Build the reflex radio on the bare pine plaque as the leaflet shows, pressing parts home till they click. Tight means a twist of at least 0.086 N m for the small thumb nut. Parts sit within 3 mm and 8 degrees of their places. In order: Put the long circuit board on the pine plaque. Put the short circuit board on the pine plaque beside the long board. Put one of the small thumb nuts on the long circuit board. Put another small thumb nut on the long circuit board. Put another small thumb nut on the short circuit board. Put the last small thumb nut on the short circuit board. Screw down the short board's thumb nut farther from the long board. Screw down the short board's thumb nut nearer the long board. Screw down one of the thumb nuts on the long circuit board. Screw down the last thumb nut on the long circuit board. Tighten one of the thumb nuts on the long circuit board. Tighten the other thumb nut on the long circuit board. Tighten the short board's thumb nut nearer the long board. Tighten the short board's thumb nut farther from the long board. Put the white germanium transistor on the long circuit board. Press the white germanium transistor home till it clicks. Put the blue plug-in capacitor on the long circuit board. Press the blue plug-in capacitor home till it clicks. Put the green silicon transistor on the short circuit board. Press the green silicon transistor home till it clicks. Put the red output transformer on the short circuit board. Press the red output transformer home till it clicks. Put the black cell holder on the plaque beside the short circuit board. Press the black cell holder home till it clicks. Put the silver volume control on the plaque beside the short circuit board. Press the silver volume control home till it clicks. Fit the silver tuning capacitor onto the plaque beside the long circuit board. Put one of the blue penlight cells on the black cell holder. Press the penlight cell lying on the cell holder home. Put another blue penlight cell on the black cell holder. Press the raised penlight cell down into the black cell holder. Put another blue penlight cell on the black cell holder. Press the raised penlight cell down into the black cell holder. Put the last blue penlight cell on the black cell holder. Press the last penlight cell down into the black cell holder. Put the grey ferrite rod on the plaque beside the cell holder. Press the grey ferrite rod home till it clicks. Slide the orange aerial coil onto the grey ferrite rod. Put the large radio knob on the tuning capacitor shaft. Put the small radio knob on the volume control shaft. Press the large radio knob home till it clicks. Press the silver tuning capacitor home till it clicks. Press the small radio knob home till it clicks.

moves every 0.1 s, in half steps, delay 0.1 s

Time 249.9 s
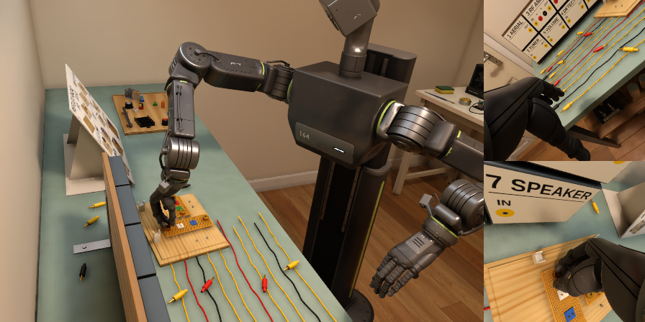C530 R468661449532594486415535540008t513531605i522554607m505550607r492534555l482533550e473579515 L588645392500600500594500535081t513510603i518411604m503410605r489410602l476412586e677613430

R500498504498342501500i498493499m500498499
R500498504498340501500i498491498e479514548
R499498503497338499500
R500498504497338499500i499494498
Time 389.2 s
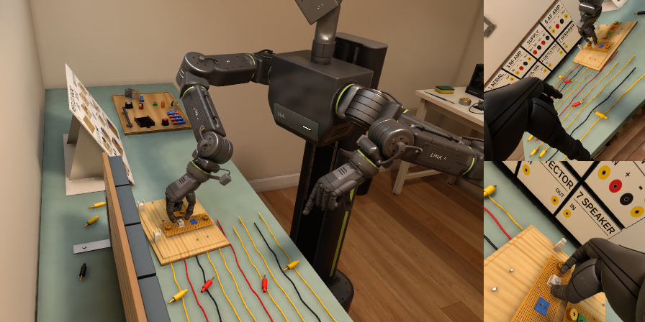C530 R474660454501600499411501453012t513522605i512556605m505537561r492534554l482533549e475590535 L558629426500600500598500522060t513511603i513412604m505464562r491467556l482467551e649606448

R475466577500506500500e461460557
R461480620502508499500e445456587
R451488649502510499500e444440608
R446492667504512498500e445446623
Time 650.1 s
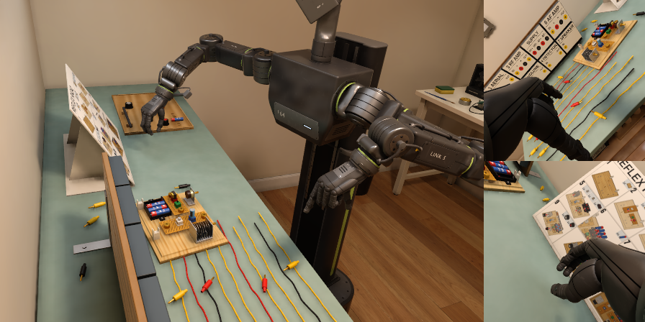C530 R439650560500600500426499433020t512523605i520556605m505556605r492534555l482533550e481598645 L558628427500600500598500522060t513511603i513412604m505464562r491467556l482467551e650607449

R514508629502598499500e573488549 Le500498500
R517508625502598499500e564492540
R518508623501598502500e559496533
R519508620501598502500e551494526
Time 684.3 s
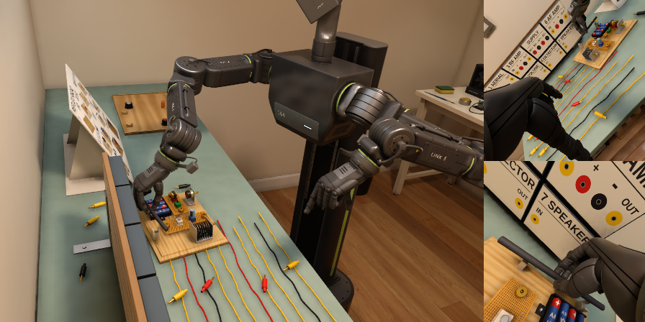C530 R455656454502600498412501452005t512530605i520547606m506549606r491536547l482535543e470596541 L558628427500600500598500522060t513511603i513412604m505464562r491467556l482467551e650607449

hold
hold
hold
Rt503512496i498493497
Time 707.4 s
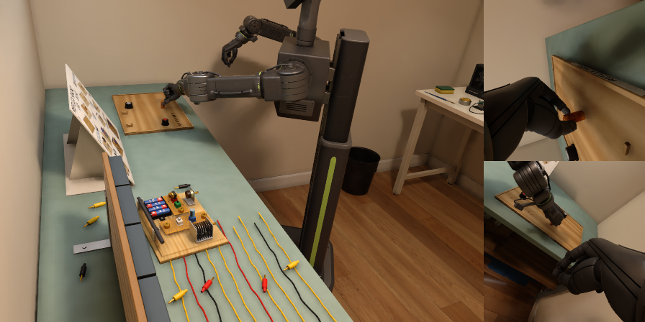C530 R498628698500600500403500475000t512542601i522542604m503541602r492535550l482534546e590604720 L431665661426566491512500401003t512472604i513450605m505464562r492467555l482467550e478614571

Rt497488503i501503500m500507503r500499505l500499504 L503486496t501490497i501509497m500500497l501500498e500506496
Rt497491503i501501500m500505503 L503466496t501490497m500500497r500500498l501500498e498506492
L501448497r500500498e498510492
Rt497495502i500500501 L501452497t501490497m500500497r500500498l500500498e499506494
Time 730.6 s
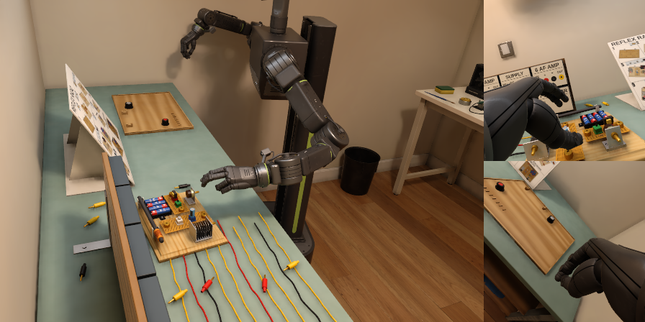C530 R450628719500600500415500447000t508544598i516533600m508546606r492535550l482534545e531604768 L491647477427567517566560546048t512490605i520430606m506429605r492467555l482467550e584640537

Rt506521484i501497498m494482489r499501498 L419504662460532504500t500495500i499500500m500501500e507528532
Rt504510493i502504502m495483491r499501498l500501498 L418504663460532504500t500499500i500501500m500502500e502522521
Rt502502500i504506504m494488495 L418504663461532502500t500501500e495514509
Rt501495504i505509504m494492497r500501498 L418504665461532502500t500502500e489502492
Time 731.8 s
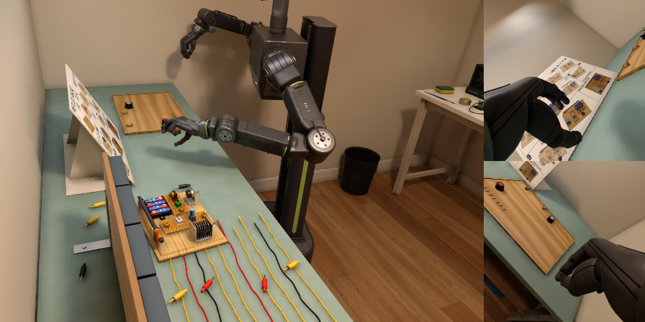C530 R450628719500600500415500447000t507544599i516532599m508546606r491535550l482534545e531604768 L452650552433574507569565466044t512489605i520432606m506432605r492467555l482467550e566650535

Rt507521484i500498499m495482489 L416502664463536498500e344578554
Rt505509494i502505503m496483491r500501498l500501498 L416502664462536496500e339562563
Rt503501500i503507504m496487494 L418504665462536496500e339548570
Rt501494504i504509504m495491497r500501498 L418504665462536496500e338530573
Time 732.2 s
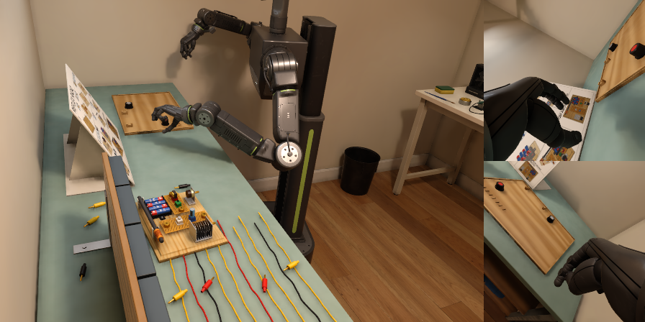C530 R450628719500600500415500447000t509550595i516529598m509549607r491536548l482535543e531604768 L440651574435576504562556445044t512489605i520432606m506432605r492467555l482467550e548660542

Rt500487507i505511505m496496499r500501498l500501498 L420504664462538496500e339510572
Rt501487506i503509504m500497499r500500499l500501500 L420502664462538496500e341492571
Ri501505503r500499502l501499502 L420504664463538493500e346478576
Rr500498504l501498504 L420504664463538493500e351464582
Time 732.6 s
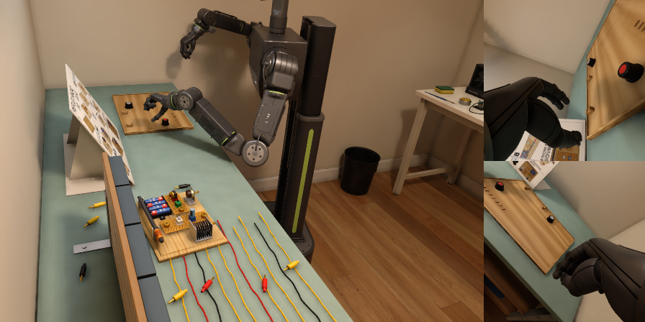C530 R450628719500600500415500447000t509540601i521541603m504547607r492537545l481536541e531604768 L427652599437578501551542425044t512489605i520432606m506432605r492467555l482467550e523663554

Rt503516493i497492497m499490495 L422506663463538493500e355446580
Rt507535477i494482490m498480487 L423506665463538493500e356424573
Rt510541462i492477484m498475480 L422506663465538493500e356398564
Rt507533471i495484490m499479484r500501498l500501498 L422508659465536493500e362378568
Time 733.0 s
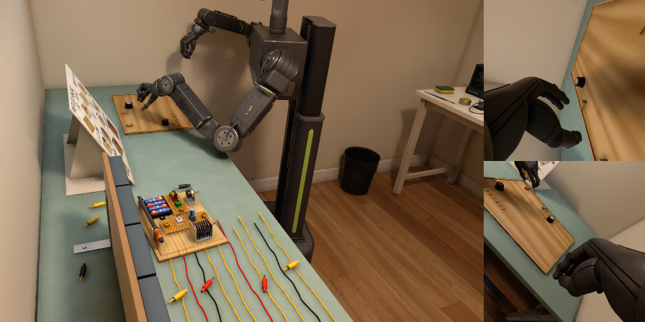C530 R450628719500600500415500447000t511542600i519537602m503544606r492535549l482534545e531604768 L414652625440580497536524410044t512489605i520432606m506432605r492467555l482467550e500656566

Rt503524481i498489494m498483489 L426510648468534494500e380376586
Rt501515489i499493496m498488493 L438522619472528494500e414402592
Rt499508495i501497498m498491496r500501498l500501498 L455532589480522496500
Rt498501500i503501499m498495498 L475532553487514497500
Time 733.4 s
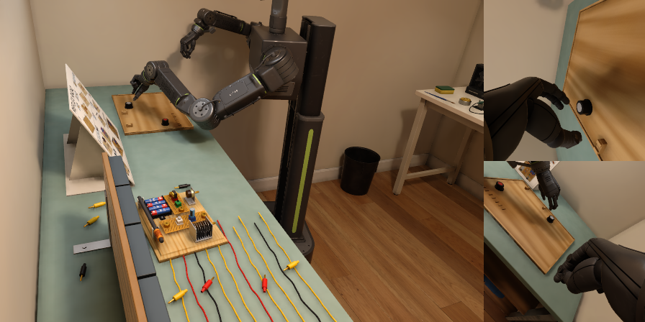C530 R450628719500600500415500447000t513546598i517534600m505543604r492536547l482535543e531605768 L401655651443582493517504402044t512489605i520432606m506432605r492467555l482467550e478636582

Rt497494503i504506502m499500501r500501498
Rt497486507i503508504m502506504 L496510506
Rm502505503r500500501l500499501
Ri501504502r500499503l501499503
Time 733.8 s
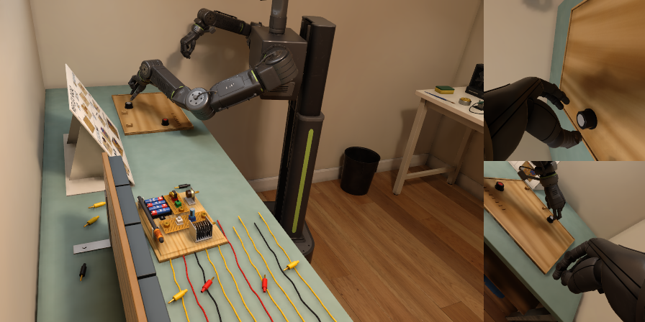C530 R450628719500600500415500447000t512547598i521539602m503541605r492537546l481536541e531605768 L398658656443582493513500401044t512489605i520432606m506432605r492467555l482467550e477635585

Rr500498504
Rl501499503
Rr500499502
L503500496
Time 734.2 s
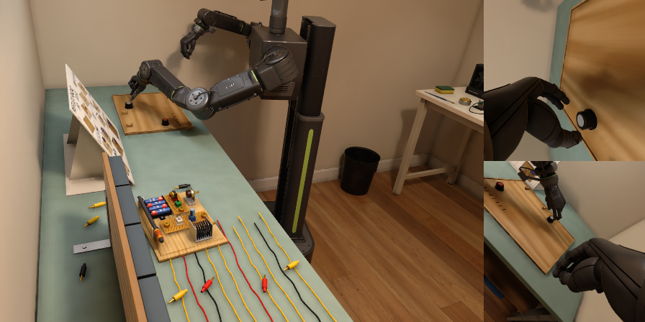C530 R450628719500600500415500447000t513545600i522542604m504542605r492535550l482534545e531605768 L398658656443582493512500401044t512489605i520432606m506432605r492467555l482467550e477635586

Rl500500501
Rt495490503 L503500496
Ri501502501
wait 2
L500514500
L496528500
L491536500
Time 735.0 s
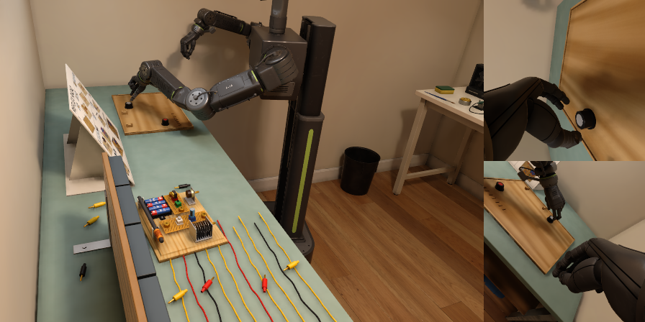C530 R450628719500600500415500447000t513545600i522542604m504542605r492535550l482534546e531605768 L398660656443582493512500401044t512489605i520432606m506432605r492467555l482467550e477635586

L487532500e498494510
Rm500504502 L486528498e495488507
L485524496e492484506
Ri501502501 L489518496
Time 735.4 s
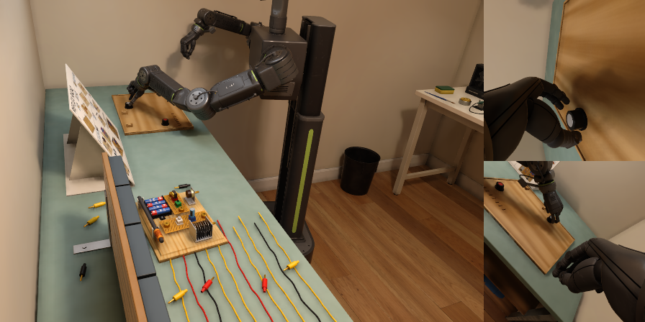C530 R450628719500600500415500447000t513545600i522542604m504542605r492535550l482534546e531604768 L396665656443582493512500401044t512489605i520432606m506432605r492467555l482467550e477635587

hold
Rt494490503
L502498499
Ri501501500
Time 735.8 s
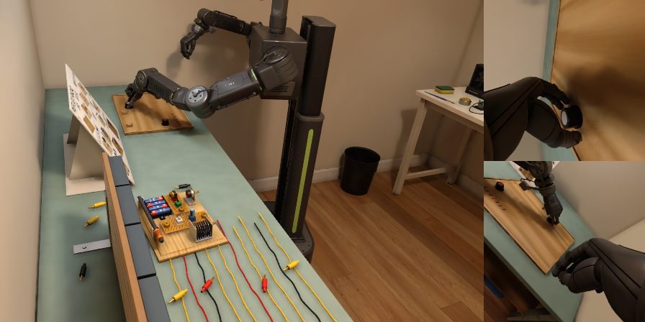C530 R450628719500600500415500447000t513544600i523543604m504541605r492535550l482534546e531604768 L394667656443582493512500401044t512489605i520432606m506432605r492467555l482467550e476634587

Rt495490503
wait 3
Ri499500500 L502496499
hold
hold
Ri499499500 Lt500495500i500505500m500505500
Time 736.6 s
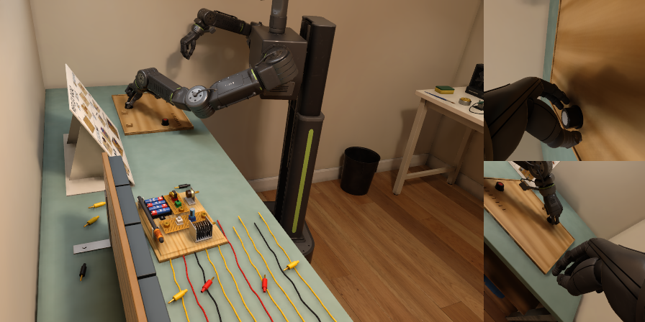C530 R450628719500600500415500447000t510537602i523544605m504545607r492535550l482534546e531604768 L394667656443582493512500401044t512489605i520432606m506432605r492467555l482467550e476633587

Rt502519490i496490495m499490493r500500501
Rt507537473i494481489m498480485r499500500 Li500505500m500505500
Rt510542461i492478485m499476480r500501498l500500499 Lt500496500i500506500m500505500
Rt505529474i496487492m501481486l500500498 Lt500496500i500506500m500505500
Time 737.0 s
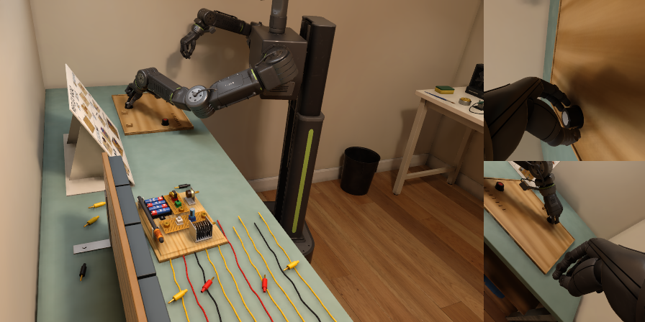C530 R450628719500600500415500447000t511545599i519536601m502543605r492535551l482534546e531604768 L394667656443582493512500401035t512485605i520437606m506437605r492467555l482467550e476633587

Rt501514489i499492495m498488493 Lt500496500i500506500m500506500
Rt499507496i501496498m498493497r500501498l500501498 Lt500496500i500506500m500506500
Rt498501501i502499499m498497499 Lt500496500i500506500m500506500
Rt496495505i504502500m498501501r499501498l500501498 Lt500500499i500506500m500500499
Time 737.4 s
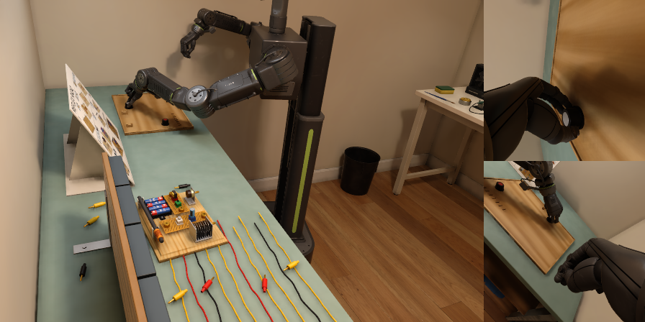C530 R450628719500600500415500447000t513552595i517535600m505539602r492536548l482534544e531604768 L394667656443582493512500401026t513481605i520443606m506442606r492467555l482467550e476633587

Rt495488508i506507502m498509505r499501498 Lt500495499i499502499m500503499
Rt495482509i504509502m500509504 Lt501487497i499504498m500505498r500499499l500500499
Ri503507502r500499501l500500501 Lt502481495i499506497m499508497r500500497l500500498
Ri501504501r500499502l501499502 L502496499t502485497m499507498
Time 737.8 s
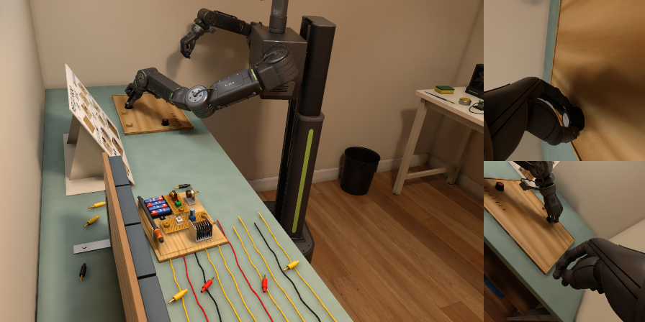C530 R450628719500600500415500447000t512548600i522540601m503540603r491537546l481535542e531604768 L394667656443582493512500401024t512481604i520446605m506444605r492466555l482467550e476633587

Rt495489503r500498503l501499503 L502492499t501487497l500500498e495490498
Rr500499503 L502476499r500500498l500500498e488478490
L504454498i499506499r500500498e484468486
Rl500500501 L504448498500502500500
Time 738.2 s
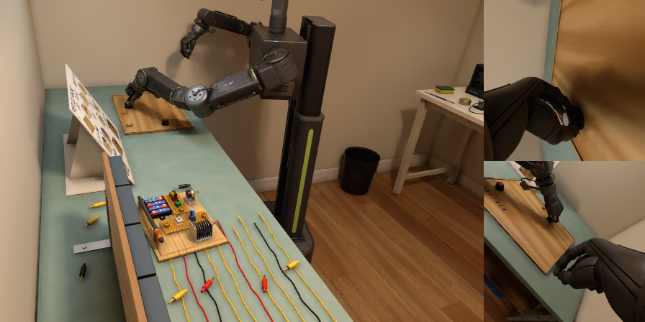C530 R450628719500600500415500447000t513545602i522543602m503542603r491535549l482534545e531604768 L394666656443582493513500401022t513480604i520446605m505444606r492467552l482467547e476632587

Rr500500501 L504460498m500507497r500500498l500499498
hold
hold
Lr499499498l500499498
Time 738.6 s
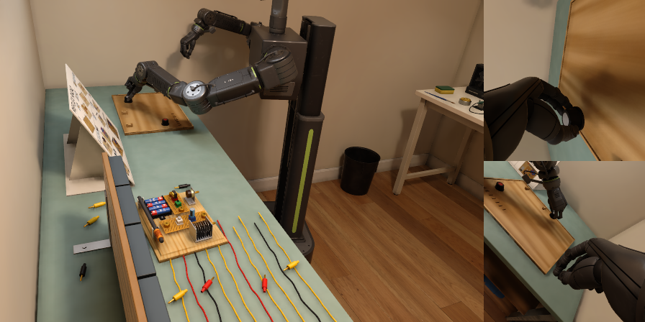C530 R450628719500600500415500447000t513545602i522543602m503542603r491535551l482534546e531604768 L394659656443582493512500401022t513480604i520446606m505444605r492466550l482466545e474629585

hold
hold
Le493484495
L502498499i499506498r500499499l500500499e483458484
L502496499e475430477
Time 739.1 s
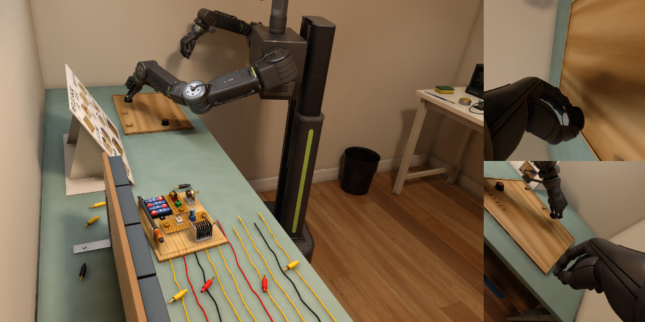C530 R450628719500600500415500447000t513545602i522543602m503542603r491535551l482534546e531604768 L394659656443582493512500401022t513480604i520446606m505444605r491466548l482465543e474628585

Le474410475
Lt501485496i499507498r500499499e476404483
Rt495489503i500501500m499505503 Lt501483496i499508498m500508497e478396495
Lt501481495m500509497r500499500e483400506
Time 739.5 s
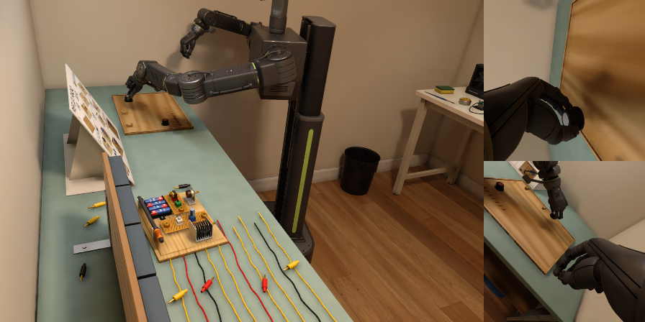C530 R450628719500600500415500447000t513545602i522543602m503542603r491535551l482534546e531604768 L394659657443582493511500401022t513480604i520446605m505444605r492465547l482465543e470616581

Le487398520
Re501496502 Li498509497e493404530
Lt501482495e499408538
Le503420543
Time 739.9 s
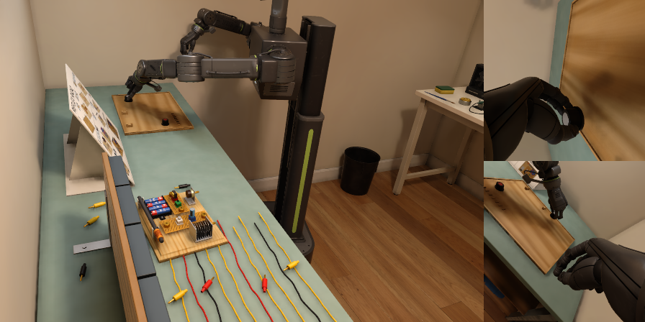C530 R450628719500600500415500447000t512543602i522543602m503543604r491535551l482534546e531604768 L394659657443582493511500401022t512479604i520446606m505444606r492464547l482465543e467600583

Le504436545
Rt496491502 Lt502485496i499507498m500508497e505452542
Lt501487497i499506498m500507497e507462537
Ri499500500 Le506474530
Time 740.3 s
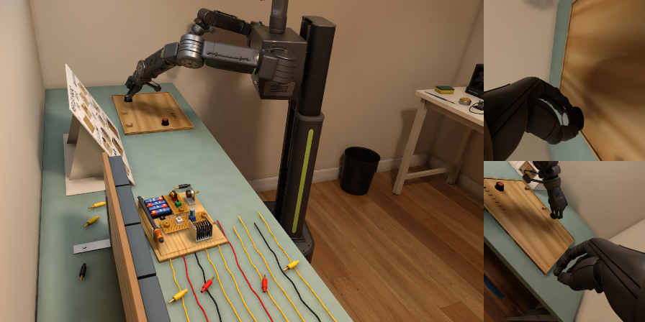C530 R450628719500600500415500447000t512542602i522543602m503543604r491535551l482534546e531604768 L394659656443582493511500401022t512480604i520446605m506444606r492464547l482465543e468587591

Le504482527
Rt499506497i498495499m499497498l501500501 Le504486522
Rt505528481i496486494m500485490 Le503488521
Rt510541462i493478488m499477482r500500499l501500499e495504498 L506488490503496501500
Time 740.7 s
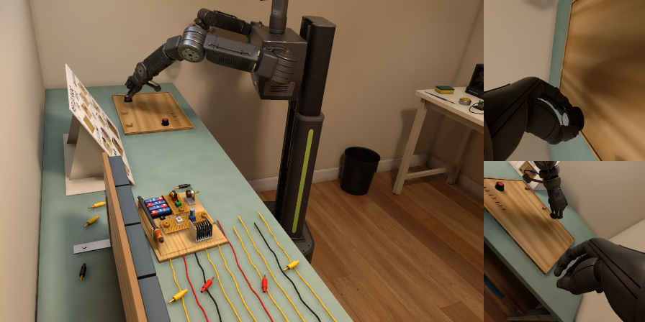C530 R450628719500600500415500447000t508536604i521543602m502546606r491535551l482534546e531604768 L394659656443582493511500401022t512480604i520446605m506444605r492464547l482465543e469584594

Ri495480488r500500498 L517468471508488503500
Rt507528476i499485491m493480486l500500498 L533454441519474506500e519420462
Rt506520485i500497498m493482489r500501498l500500498 L556458401531458509500t502485496m499508497e522418418
Rt504510494i502504502m495483491r500501498 L575474367540442514500t502483495i499507498e521450362
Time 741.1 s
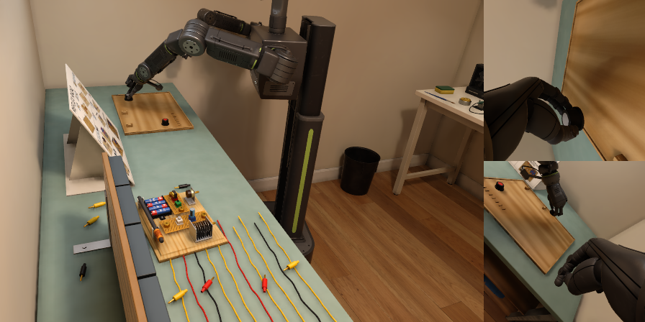C530 R450629719500600500415500447000t509548596i516528596m508549606r491535549l482534545e531604768 L396656653442581493516504401022t512480604i520446605m506444605r492464547l482465543e470577593

Rt502502500i503506502m493488494r500501498l500501498 L588490343546434513500t502481495i499508498m499509497e523504311
Rt500495504i504508503m493492497r500501498 L592498334549430514500e533562277
Rt499488507i505510505m494496499r500501498l500501498 L594500333550430516500e554612266
Rt501486507i503509505m501498500l500501499 L594500333553430516500i499509497e584650272
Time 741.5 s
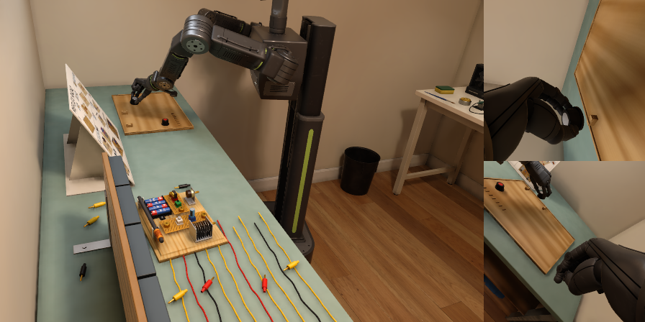C530 R450628719500600500415500447000t508547597i518535598m502549607r492536547l482535543e531605768 L408653632438579493545528415022t512479604i520446605m505444605r492464547l482465543e474573567

Rt500490505i501505503m502499500r500499501l500500501 L593500332554430518500e607654300
Rt500499501i499500501m501497499r500499503l501499503 L592498330554430520500e624632334
Rt504524486i495488495m501486491r500499504 L592498330556432519500e637612366
Rt509540467i493479489m499477484r500500502 L593498332557432521500e649598386
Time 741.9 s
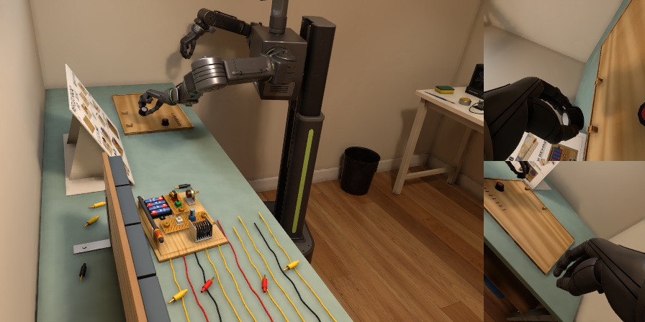C530 R450628719500600500415500447000t509536603i521542603m503546606r492536548l482535544e531605768 L424653603434575491569555453022t512479604i520446605m505444606r492464547l482465543e493599530

Rt510539463i494479487m497477482r500500499l500500499 L593500332557434521500e658582404
Rt506530474i496486491m493480486 L593500332560434522500e661562423
Rt505522482i499494496m495483489r500501498 L592500330560436522500e660536439
Rt504515489i501498499m496485492r500501498l500501498 L593500332560436522500e649510454
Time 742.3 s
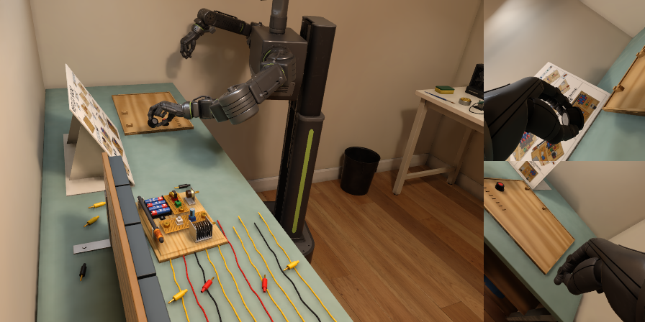C530 R450628719500600500415500447000t510545599i517531599m508547605r492536548l482534543e531605768 L439653577430571490571570499022t512479604i520446605m505444605r492464547l482465543e518610516

Rt503508495i502501502m495491496 L593500332560438522500e639484465
Rt502501499i504504503m495495499r500501498 L594500333560440522500
Rt502493502i506507504m495500501l500501498 L592500334562440523500
Rt501491504i504508504m499500502l500501500 L592500334564440522500
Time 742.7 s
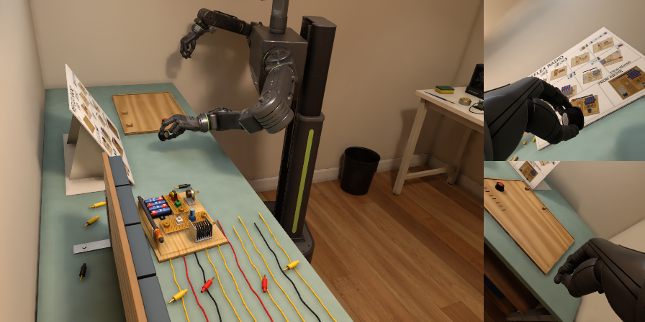C530 R450628719500600500415500447000t509543599i518534601m504547606r492537546l482535542e531605768 L451653555427567489559571539022t512479604i520446605m505444605r492464547l482465543e535608511

Rm500500501r500499502l501499502 L592498334565442524500
Rt502511495i498496498m500492495r500498504l501498504 L594498333565442524500e628442511
Rt506532478i495484491m499481486 L595500335565444524500e628446520
Rt510542462i492478485m499475480r500500501l500500501 L595498335567444523500e634456532
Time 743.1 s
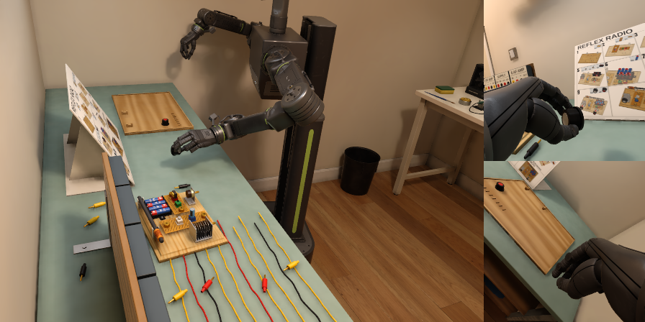C530 R450628719500600500415500447000t510537602i522540604m503546606r492536548l482535543e531605768 L465653529423562489533555577022t512479604i520446605m505444605r492464547l482465543e555599511

Rt507533471i496484489m499480485r499501498l500501499 L595498335567446523500e644486547
Rt505528478i499487492m497484490 L595500335569446522500e645510558
Rt503522484i500491495m498488493l500501498 L596502337571448523500e630530565
Rt501515490i502496499m498492497r500501498 L595502340571450523500e610542564
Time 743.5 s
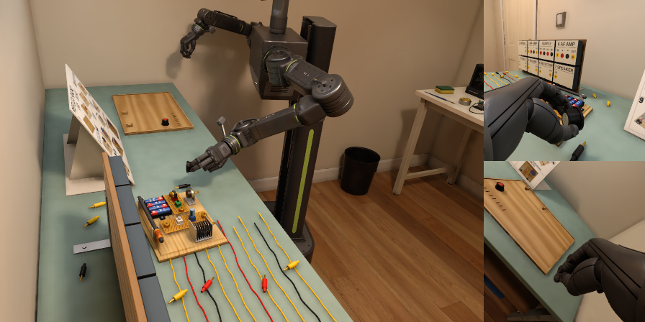C530 R450628719500600500415500447000t511543600i517536602m505544603r491536548l482535543e531605768 L479653503419558487502525597022t512479604i520446605m505444605r492464547l482465543e576595517

Rt501507495i504499501m497495499 L595502340571450523500e583542555
Rt501498499i505503502m497498500r500501498l500501498 L593500341571452523500e553534539
Rt500491502i503508503m501501502 L592502343571454523500e524502517
Ri502506502r500499501l500499501 L583506357565458524500
